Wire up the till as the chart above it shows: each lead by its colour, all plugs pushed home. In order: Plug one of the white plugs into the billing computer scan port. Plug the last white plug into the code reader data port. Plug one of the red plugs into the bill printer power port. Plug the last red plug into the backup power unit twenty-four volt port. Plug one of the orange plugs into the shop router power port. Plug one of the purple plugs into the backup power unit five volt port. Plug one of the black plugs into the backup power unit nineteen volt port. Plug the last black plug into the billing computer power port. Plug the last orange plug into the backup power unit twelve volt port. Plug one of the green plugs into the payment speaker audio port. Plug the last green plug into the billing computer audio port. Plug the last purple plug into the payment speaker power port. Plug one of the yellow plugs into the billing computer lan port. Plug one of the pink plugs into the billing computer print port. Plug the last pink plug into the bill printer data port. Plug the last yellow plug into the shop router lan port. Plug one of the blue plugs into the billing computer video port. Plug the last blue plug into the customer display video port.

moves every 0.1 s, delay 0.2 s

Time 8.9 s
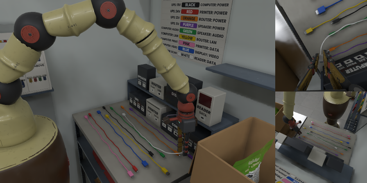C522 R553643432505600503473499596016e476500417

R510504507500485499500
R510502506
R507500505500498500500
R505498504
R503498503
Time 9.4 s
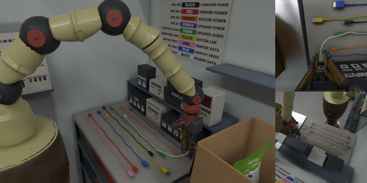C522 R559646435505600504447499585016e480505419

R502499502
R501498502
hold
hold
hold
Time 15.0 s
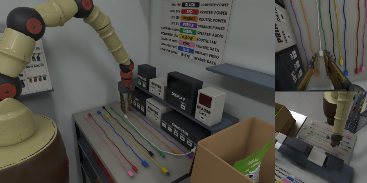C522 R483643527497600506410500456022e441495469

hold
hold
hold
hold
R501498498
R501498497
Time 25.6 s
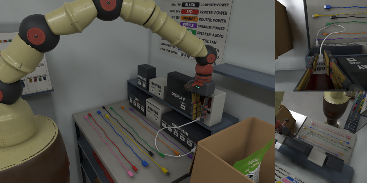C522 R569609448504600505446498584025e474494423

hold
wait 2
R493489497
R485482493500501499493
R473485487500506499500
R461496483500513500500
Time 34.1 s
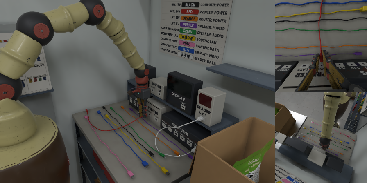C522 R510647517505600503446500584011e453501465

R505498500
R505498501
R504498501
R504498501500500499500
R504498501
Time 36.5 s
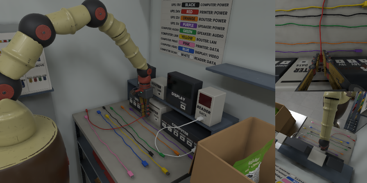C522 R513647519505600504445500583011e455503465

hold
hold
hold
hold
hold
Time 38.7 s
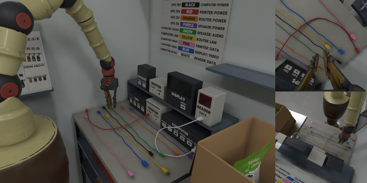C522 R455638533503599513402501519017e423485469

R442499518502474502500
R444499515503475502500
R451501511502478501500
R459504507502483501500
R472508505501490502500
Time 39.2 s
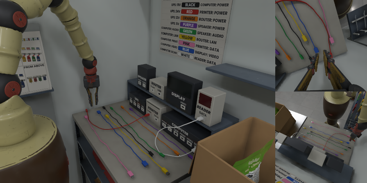C522 R426638542497599516403501474017e410485473

R484511503501496502500
R494509502
R498504501
R500500500
hold
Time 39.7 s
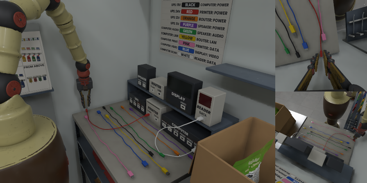C522 R418643545494598516406500465017e407488476

hold
R499498499
R499499499
R499506501
R498513502
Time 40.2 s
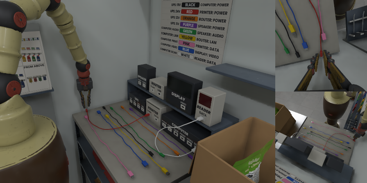C522 R418644545494598516406500465017e407488477

R497518502
R498517503500500499500
R498515500
R499510499
R499507498
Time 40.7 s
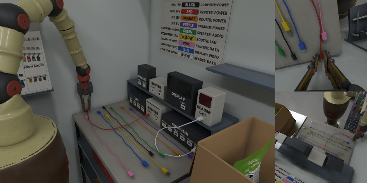C522 R417653547494599516406500465017e407495482

R500503499
R500501499
hold
hold
R500501499501500500483
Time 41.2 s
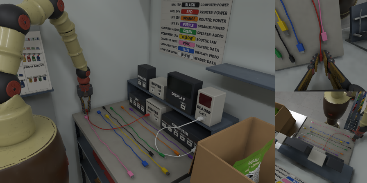C522 R417654546494599516406500465017e407497483

hold
hold
hold
hold
hold
hold
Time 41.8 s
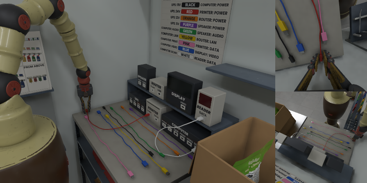C522 R416655546494599516406500466012e407497483

hold
hold
hold
R502490498500501500500
R507480497500504500500
R517470494500511500500
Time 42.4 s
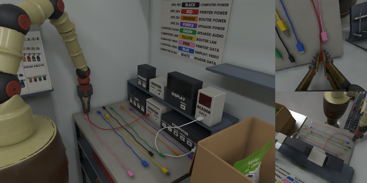C522 R417654546494599516406500466011e408496482

R528469490500519500500
R540476488500525499500
R548486488500527499500
R552495490499528500500
R553498492499528500500
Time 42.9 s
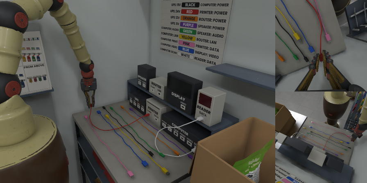C522 R431642543499598518400500495011e413487474

R554499493500528499500
R554498494500528499500
R553498494500528499500
R553498495500528499500
R550499497500526499500
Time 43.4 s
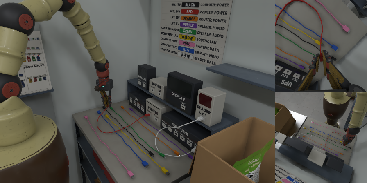C522 R459642540507599516410499545011e426490473

R546500499499524499500
R539504500499521499500
R533507502500517499500
R526508503500511499500
R520507503500506499500
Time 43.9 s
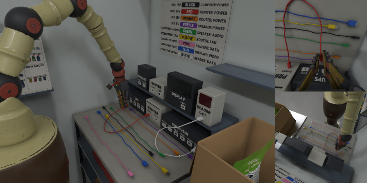C522 R482643539512599511435500576011e434495474

R514503503501503499500
R509500503
R505498502
R503498501
R503498501
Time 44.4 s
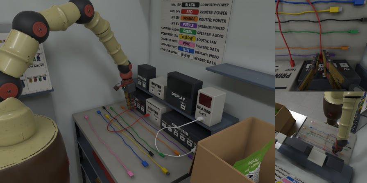C522 R492646542514599509445500583011e440501476

R502498500
hold
hold
hold
R501498500500501499500
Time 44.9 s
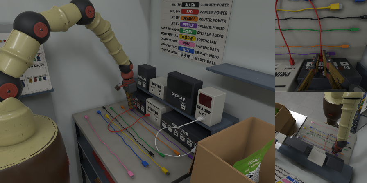C522 R493646542514599510445500583011e440502476

R503497502
R503497502
R503498501
R504499501
R505498502500500500500
R507498503
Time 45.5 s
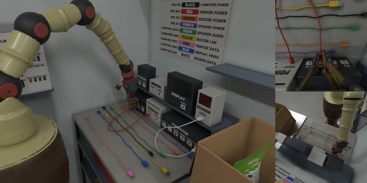C522 R495646544515598509445501584011e441503477

R509498504
R511498506
R513498507
hold
R508497504
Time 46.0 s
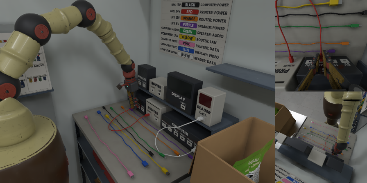C522 R497646545514599508445501584011e443506478

R504497501
R499498499
R499497498
R500497499
hold
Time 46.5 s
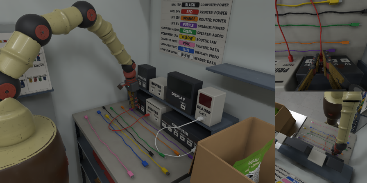C522 R497646545514599508445501584011e442505478

hold
R500497499500500499510
R500497499500500499509
hold
hold
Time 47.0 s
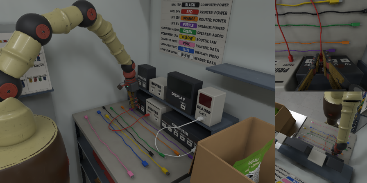C522 R497646545515599508445501584011e442504478

R500498498
hold
hold
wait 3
R494488496
R489479493500499501497
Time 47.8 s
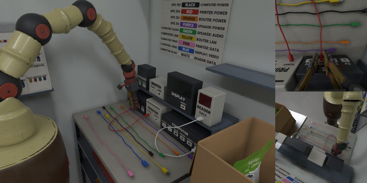C522 R497646545515598509445501584020e442504478

R482477491500495501500
R477484490499489502497
R479491494499482502497
R485496498499476502500
R488499502498473502500
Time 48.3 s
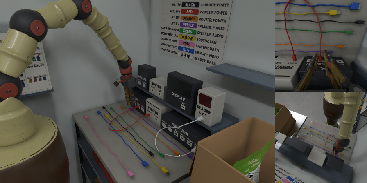C522 R489638542513599510436501577019e437495473

R489499504498472502500
R489498506499472501500
R490498507500472501500
R491498509499472501500
R492498510499472501500
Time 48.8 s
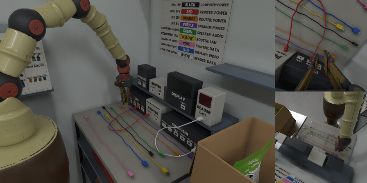C522 R483638544505599511407501537017e436496474

R493498511499472500500
R493499511499472500500
R494498511499472500500
R494499510499472500500
R495502511499474500500
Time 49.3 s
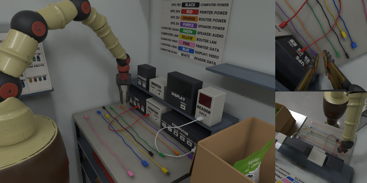C522 R479638551499600510401500486017e436499478

R496505513499477500500
R496509512499485499500
R497510511500493499500
R497508506500498500500
R498504501500499500500
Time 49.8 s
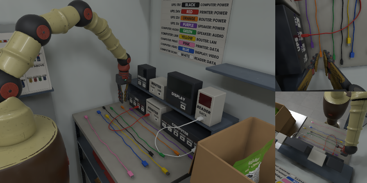C522 R477642558496600506414500450017e436506484

R500500499
hold
hold
hold
R499507498
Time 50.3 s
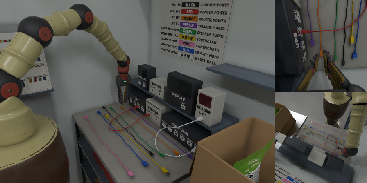C522 R476644559496600506414500448017e436508485

R499514498
R499519498
R500516499
R500514498
R500510498
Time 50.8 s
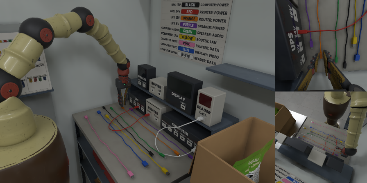C522 R476649559496600506414500448017e437512486

R500506498
R499504498
hold
R499502499500499500483
hold
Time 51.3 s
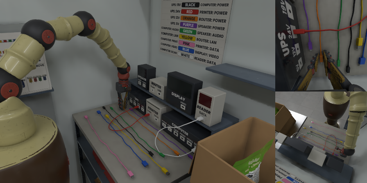C522 R476655559496600506414500448017e438515487

R499502499501500500500
hold
hold
R501501499
Re504502507
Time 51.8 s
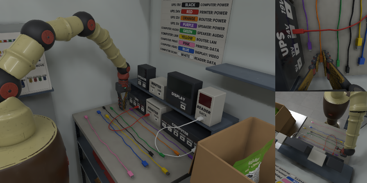C522 R476655559496600505414499448011e438516488

hold
hold
hold
R500490497501501500500
R501478495501505500500
